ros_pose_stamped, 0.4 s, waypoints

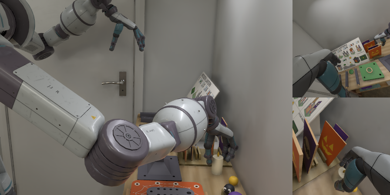R 799 -1 884, 0 0 -100, 95 31 0, 56, tips 22 20 154, 30 96 155, 6 97 154. L 496 454 1253, 0 0 -100, -100 0 0, 119, tips 21 14 152, 30 -130 154, 6 -130 154. Base. Camera 335 -972 1414, 17 95 -27, 98 -17 2
right_pose: {position: {x: 0.7988, y: -0.0011, z: 0.8841}, orientation: {x: 0.588, y: 0.809, z: 0.000, w: 0.000}}
right_gripper: {position: 0.0565}
right_thumb: {thumb_x: 0.0217, thumb_y: 0.0197, thumb_z: 0.1536}
right_index: {index_x: 0.0297, index_y: 0.0965, index_z: 0.1548}
right_middle: {middle_x: 0.0059, middle_y: 0.0967, middle_z: 0.1545}
left_pose: {position: {x: 0.4961, y: 0.4538, z: 1.2531}, orientation: {x: 0.707, y: -0.707, z: -0.001, w: 0.000}}
left_gripper: {position: 0.1190}
left_thumb: {thumb_x: 0.0214, thumb_y: 0.0135, thumb_z: 0.1519}
left_index: {index_x: 0.0299, index_y: -0.1296, index_z: 0.1536}
left_middle: {middle_x: 0.0057, middle_y: -0.1301, middle_z: 0.1545}
base: {forward: 0.0000, left: 0.0000, turn_left: 0.000}

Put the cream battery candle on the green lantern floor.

right_pose: {position: {x: 0.7987, y: -0.0015, z: 0.8842}, orientation: {x: 0.588, y: 0.809, z: -0.001, w: 0.003}}
right_gripper: {position: 0.0476}
right_thumb: {thumb_x: 0.0217, thumb_y: 0.0257, thumb_z: 0.1536}
right_index: {index_x: 0.0297, index_y: 0.0915, index_z: 0.1548}
right_middle: {middle_x: 0.0059, middle_y: 0.0917, middle_z: 0.1545}
left_pose: {position: {x: 0.4956, y: 0.4534, z: 1.2533}, orientation: {x: 0.707, y: -0.707, z: 0.000, w: 0.000}}
left_gripper: {position: 0.1155}
left_thumb: {thumb_x: 0.0214, thumb_y: 0.0085, thumb_z: 0.1529}
left_index: {index_x: 0.0299, index_y: -0.1246, index_z: 0.1546}
left_middle: {middle_x: 0.0058, middle_y: -0.1251, middle_z: 0.1545}
base: {forward: 0.0002, left: -0.0001, turn_left: 0.000}
